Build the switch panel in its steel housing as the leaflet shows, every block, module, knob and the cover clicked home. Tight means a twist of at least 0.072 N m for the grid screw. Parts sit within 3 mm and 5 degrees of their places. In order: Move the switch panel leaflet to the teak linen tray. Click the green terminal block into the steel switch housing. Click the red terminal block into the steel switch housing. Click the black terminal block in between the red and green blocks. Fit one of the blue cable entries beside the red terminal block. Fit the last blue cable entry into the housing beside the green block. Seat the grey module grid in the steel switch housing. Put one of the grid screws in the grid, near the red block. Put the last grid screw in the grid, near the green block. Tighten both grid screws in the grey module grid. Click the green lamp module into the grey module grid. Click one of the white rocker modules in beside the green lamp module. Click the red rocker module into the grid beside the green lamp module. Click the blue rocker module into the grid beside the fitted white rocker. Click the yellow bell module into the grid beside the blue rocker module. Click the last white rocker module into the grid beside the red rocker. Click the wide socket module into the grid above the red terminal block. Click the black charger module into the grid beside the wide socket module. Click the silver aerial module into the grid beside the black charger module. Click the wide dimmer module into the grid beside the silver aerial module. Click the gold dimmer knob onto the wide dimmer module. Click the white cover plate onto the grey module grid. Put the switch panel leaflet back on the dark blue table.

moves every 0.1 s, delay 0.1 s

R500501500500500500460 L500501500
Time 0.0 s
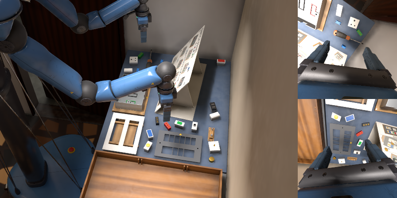C549 R512794494500600500487500599094e435757485 L488794620500600500487500599094e414760599

R501499505503506500460 L491507496500500499500
R503497514507516501460 L477515489501499497500
R505494521510524503500 L464521482501499497500
R505491525512528505460 L454523478501498498500
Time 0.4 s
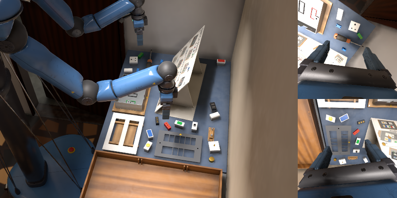C549 R513793498499600507503493600085e436756485 L482798617503600501486500599094e408763597

R505489526512530507460 L449523476500498500500
R504489527512531509472 L448522476499498502500
R503489527512531512500 L451520477499498503500
R503489527512530513500 L454518478499499503500
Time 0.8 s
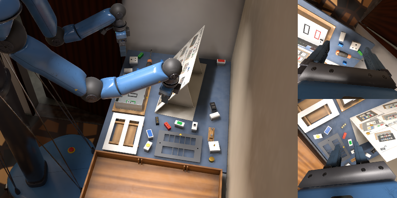C549 R515788510495596526549479585036e440752486 L459807607502600501483500599094e386771590

R504488527512529514500 L463515483499499502500
R504488527511529516500 L474512488
R505488527511528517500 L486507493
R505489527511527518500 L494504498
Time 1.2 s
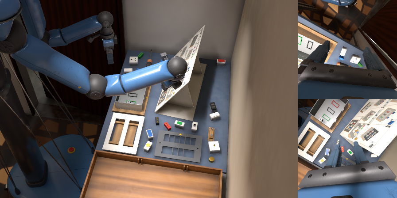C549 R517782522490588546585483551036e444749486 L445813600500600500482500598094e369773586

R505489527510526520500 L499502500
R505489527509526521500
R505488527509525522500
R504488527510523524500
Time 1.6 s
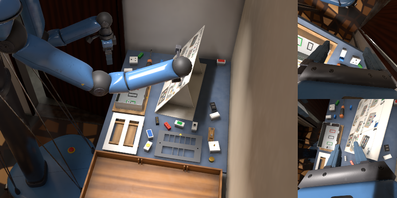C549 R519777534486576563599508512036e448745487 L444813600500600500482500598094e367773586

R504487525509521524500
R504489523507519523500
R503491519506515518500
R502495513504510513500
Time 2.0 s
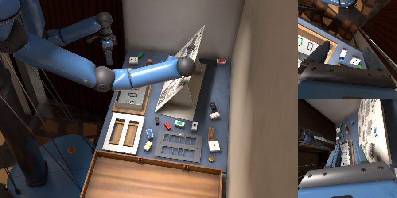C549 R521771544483562577590542486036e452741489 L444813600500600500482500598094e367773586

R502498507503505508500
hold
R500500500500501500500
hold
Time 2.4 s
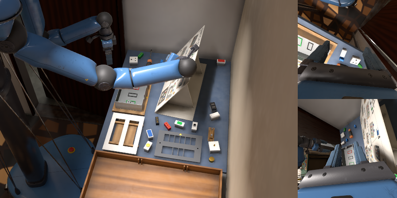C549 R522770547483557580584551481036e453740489 L444813600500600500482500598094e367773586

hold
hold
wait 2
R500502500 L500502500
hold
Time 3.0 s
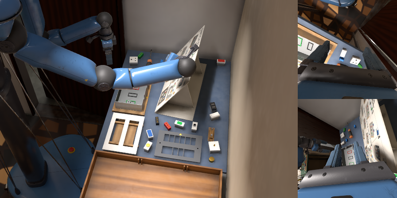C549 R522770547483558580584551481036e452740489 L444813600500600500482500598094e367773586

R500502500
hold
hold
R500500500
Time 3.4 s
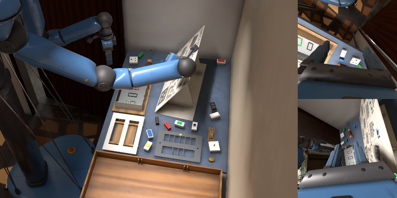C549 R522770547483558580584551481036e452740489 L444813600500600500482500598094e367773586

R500496500e501494500 L500497500e501495500
R500491500e501489500 L500491500e501490500
R500490499e501488500 L500490500e501489500
Re501493500 Le501494500
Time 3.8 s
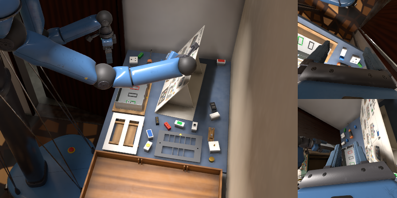C549 R522767547483558580584551481036e452738489 L444810600500600500482500598094e367770586

R500500500 L499500500
hold
hold
hold
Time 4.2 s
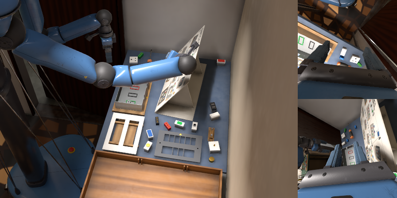C549 R522766547483558580584551481036e452736489 L444810600500600500482500598094e367769586

hold
B502502499
B507506498
B514510497
B519514496
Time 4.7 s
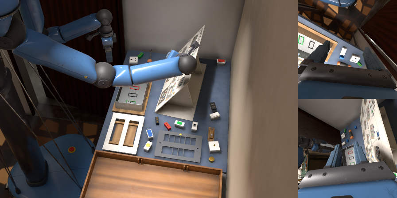C549 R522766547484558580584551481036e453736490 L445809601500600500482500598094e368769587

B524518495
B528521494
B530523494
B531523494
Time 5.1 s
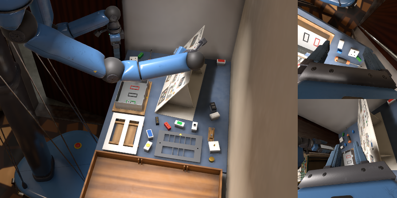C549 R532766554485558580584551479036e462736497 L456810609500600500484500599094e378769596

B531523493
R499500499 B529522493
L500501499 B527521494
B524518495
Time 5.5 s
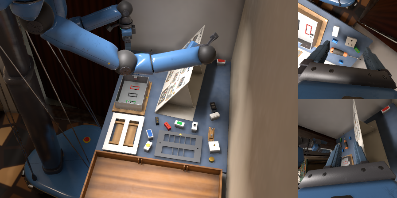C549 R545766563486558580583551478036e473736507 L469810619500600500486500599094e392769607

B519514496
B513510497
B507506498
hold
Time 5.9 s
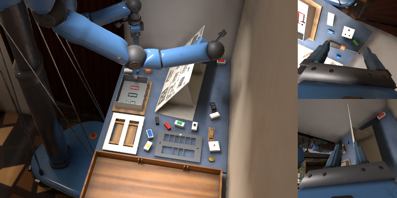C549 R554767568487558581583551476036e481736513 L479810625500600500487500599094e401769614

hold
hold
hold
hold
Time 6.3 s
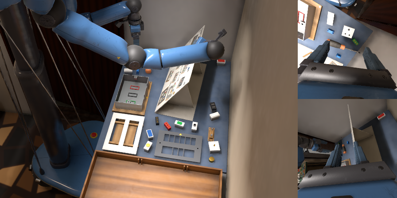C549 R553766568488558581583551476036e481736514 L478810625500600500487500599094e401769615

hold
hold
hold
hold
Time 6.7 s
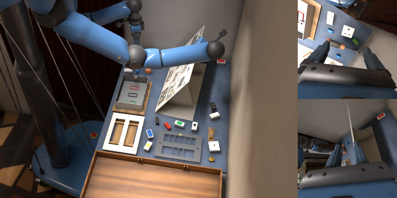C549 R554767568488558581583551476036e481736514 L479810625500600500487500599094e401769615

hold
R501515500
R502528501
R501526504
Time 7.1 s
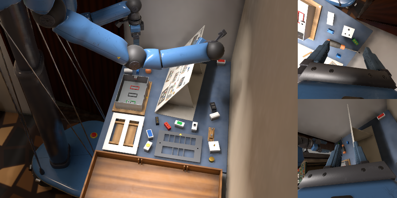C549 R553769568488558581583551476036e481736514 L479810625500600500487500599094e401769615

R500517506
R499510504
hold
hold
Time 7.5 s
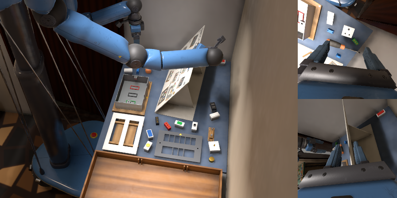C549 R554777570487558581583551477036e482736514 L479810625500600500487500599094e401769615

hold
hold
R500511506500498500500
R498521513500497500500
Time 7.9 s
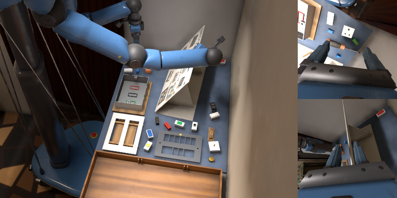C549 R553777570488558581583551476036e482736514 L479810625500600500487500599094e401769615

R497520516
R498514515
R498510512
R498507508
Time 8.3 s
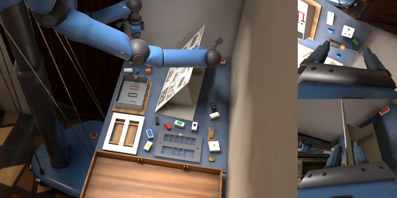C549 R553784576485558580583551479036e484732518 L479810625500600500487500599094e401769615

R500504504
hold
hold
R500501500500500500464
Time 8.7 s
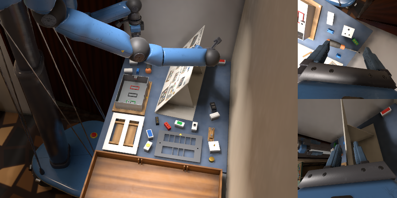C549 R552786578486558580583551479036e485731519 L479810625500600500487500599094e401769615

R500501500
hold
hold
hold
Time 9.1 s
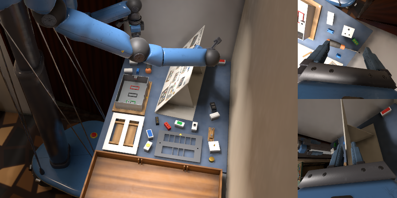C549 R552786578486558580583551479017e484731519 L479810625500600500487500599094e401769615

hold
hold
hold
hold
R500498500
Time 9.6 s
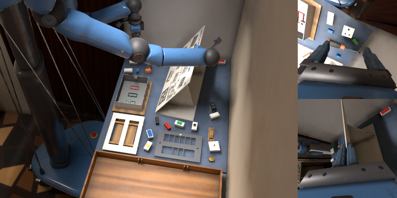C549 R552786578486558580584550478007e484732519 L479810625500600500487500599094e401769615

R500494500
R501488500
R500485500
R499482500
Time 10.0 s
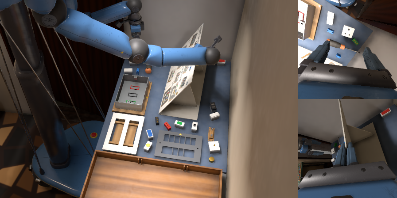C549 R552783578486558580584550478007e483733519 L479810625500600500487500599094e401769615

R499483500
R500489500
hold
hold
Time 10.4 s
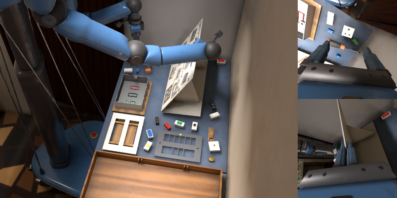C549 R552776578486558580584550478007e482735519 L479810625500600500487500599094e401769615

hold
R498493495500502501500
R495485487501504501500
R490483474501508500500
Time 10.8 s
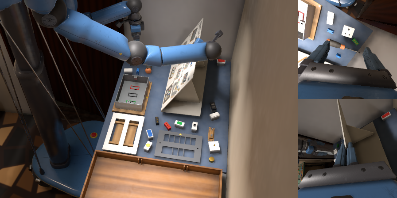C549 R552775577486558580583551477007e481736518 L479810625500600500487500599094e401769615

R485483462501511500500
R482484452502514501500
R481485446503515501500
R481489444502515501500
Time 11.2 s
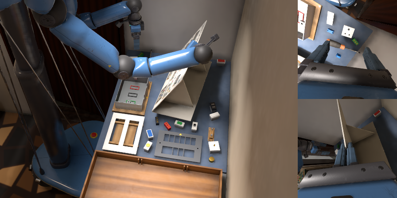C549 R547768565498558582579551466007e468750510 L479810625500600500487500599094e401769615

R482491444502515501500
R482493443502515501500
R481495443501515501500
R481496443501515501500
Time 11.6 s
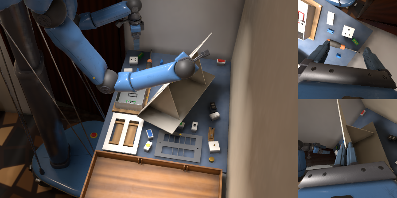C549 R539763540517556581569552449007e452759501 L479810625500600500487500599094e401769615

R481497442502515501500
R481498442502514501500
R481499442501514501500
R481498443501515501500
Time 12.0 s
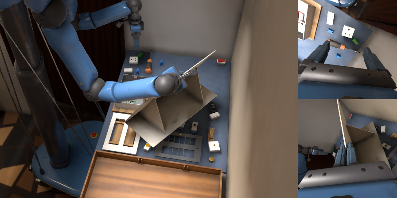C549 R530761514535555576554554436007e440763495 L479810625500600500487500599094e401769615

R480498443501515501500
R479498443501515501500
R480498443501515500500
R479498444501515501500
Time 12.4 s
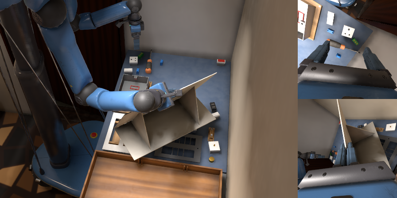C549 R519760486552555565536555425007e432765491 L479810625500600500487500599094e401769615

R479498444501515501500
R480498444501516500500
R480499444501516500500
R479500444501515501500
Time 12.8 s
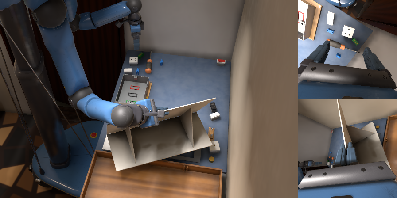C549 R511759465564555554519556419007e428765487 L479810625500600500487500599094e401769615

R479501444500515501500
R479504444500515501500
R479509445501514501500
R479515446501513501500
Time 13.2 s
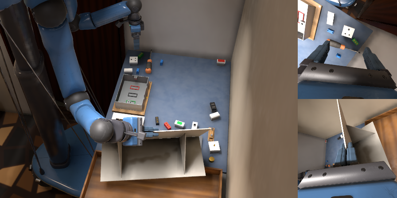C549 R500759438575556536497556417007e425764481 L479810625500600500487500599094e401769615

R479520449500511501500
R481525456500509500500
R484528464500507500500
R488528474500504501500
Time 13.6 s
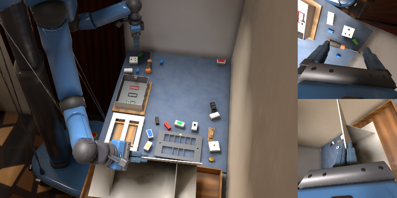C549 R491767416579556523483557419007e422762475 L479810625500600500487500599094e401769615

R492526483500502501500
R496522492
R498516497501501500500
R499509500
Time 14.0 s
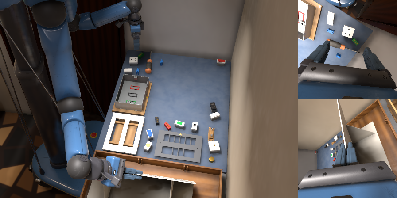C549 R487778408580557520480556420007e421762473 L479810625500600500487500599094e401769615

hold
hold
R500500500
hold
hold
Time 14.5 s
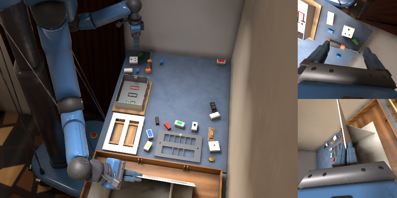C549 R487781408580557519479556420007e420762473 L479810625500600500487500599094e401769615

hold
R500502500
R499504500
R499506500
R500506500
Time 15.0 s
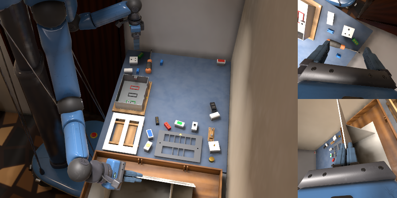C549 R487782408580557519479556420007e420762473 L479810625500600500487500599094e401769615

R500505501
R499505501
R499506500
R500506500
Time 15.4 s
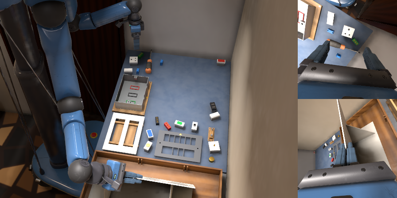C549 R487784408580557519479556420007e420762474 L479810625500600500487500599094e401769615

R500499500
R500499500
hold
hold
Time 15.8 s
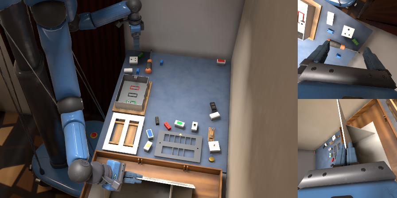C549 R487784408580557519479556420007e420762474 L479810625500600500487500599094e401769615

hold
hold
R500500501500500499539
hold
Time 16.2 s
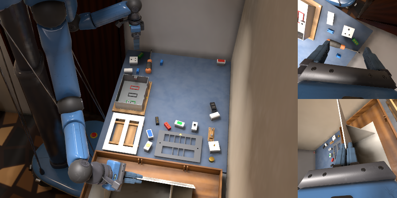C549 R487784408580557519479556420007e420762474 L479810625500600500487500599094e401769615

hold
hold
hold
R499501500
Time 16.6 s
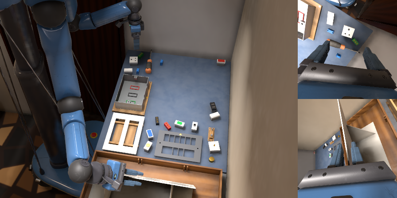C549 R487784408580557519479556420031e420762474 L479810625500600500487500599094e401769615

hold
hold
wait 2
R500490492499500500500 L502507505499508499460
R499479486498499499500 L505514510499516497460
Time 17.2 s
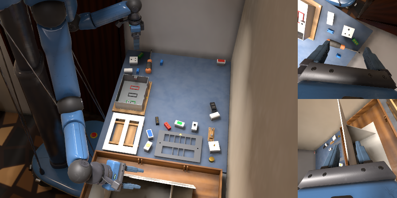C549 R487784408580556519480557420046e420762474 L479810625500600500487500599094e401769615

R498475487498499499500 L507519514499521496460
R498477493499500500500 L507521516499524496500
R500477504500501501500 L508522517499525495500
R502477514502500501500 L508523516499525495467
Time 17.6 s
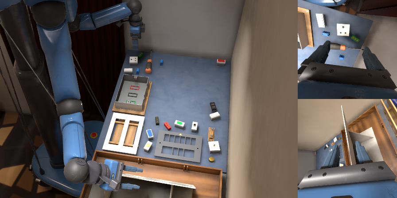C549 R486775403581556519481555419046e421759468 L481816630504600498513502599091e401769615

R502480514 L507522514500522495500
R501485508501500500500 L506519512500518496500
R500493503501500500500 L504517507501511498500
R500499501 L502514502501504499500
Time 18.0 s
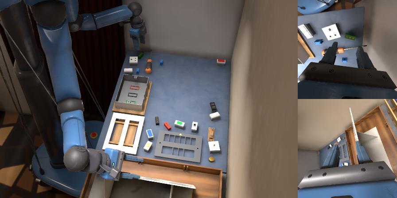C549 R487764408580557519479556420046e421760469 L485826637510599493549501587054e403769615

L501508500500501499500
L500503500
hold
hold
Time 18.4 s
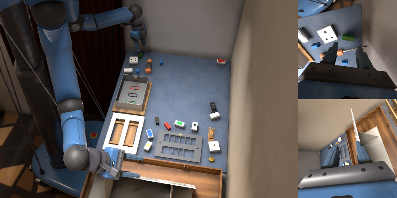C549 R487764408580557520480556420046e421760469 L485830637511599493553500585051e404769615

hold
L499521502
R500501499 L498539503
L499534501500499500500
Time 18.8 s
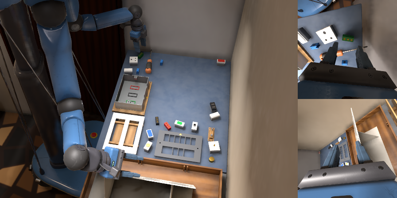C549 R487764408580557520480556420046e421760469 L485833638511599493553500585051e404769615

L500521500
L498519499
L496521498501500501480
L496520498
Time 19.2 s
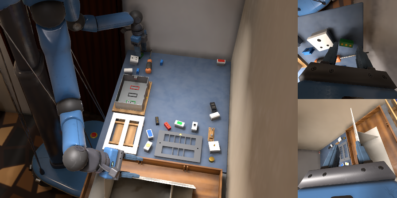C549 R486764408580556520480557420046e421760469 L486840639511599492552501586051e406769616

hold
hold
hold
hold
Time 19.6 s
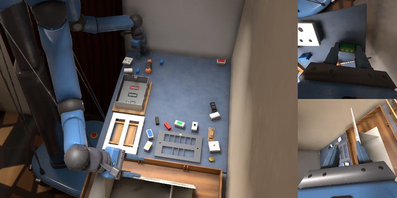C549 R487764408580557520479556420046e421760469 L485845638510599493552500586044e406769616

hold
hold
hold
hold
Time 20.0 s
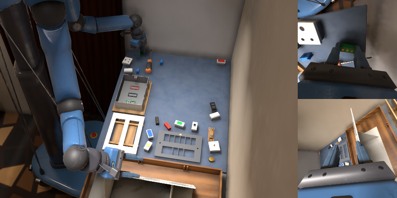C549 R487764408580557520480556420046e421760469 L485845638511599494552500586039e406769616

L500488499501502500500
L499476496501505500500
L497472486502510500500
L496474475502514501500
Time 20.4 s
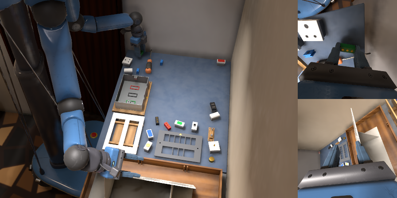C549 R487764408580557520480556420046e421760469 L485839637511599494555499584039e404769615

L496479464501517501500
L495485456500518501500
L494489451500518501500
L494491449499518501500
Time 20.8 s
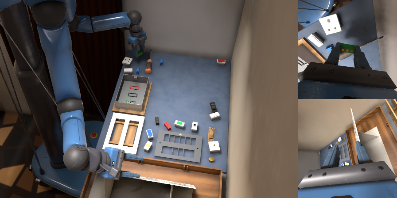C549 R487764408580557520480556420046e421760469 L483829623508600495573498568039e399769615

L494493449499518502500
L494494450499518501500
L494494450499518501500
L493495449498519501500
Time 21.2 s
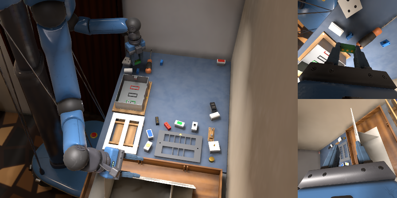C549 R487764408580557520480556420046e421760469 L480825600505600493589499546039e398769616

L493496449498519501500
L494497449498518500500
L494498449498518500500
L493499449498518501500
